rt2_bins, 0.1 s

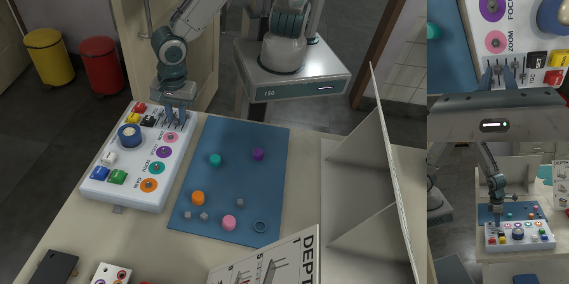R 314 -387 55, 0 0 -100, -39 -92 0, 23. Camera 959 -401 645, -67 12 -73, 17 99 1

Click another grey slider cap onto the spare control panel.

0 136 128 135 128 128 131 201
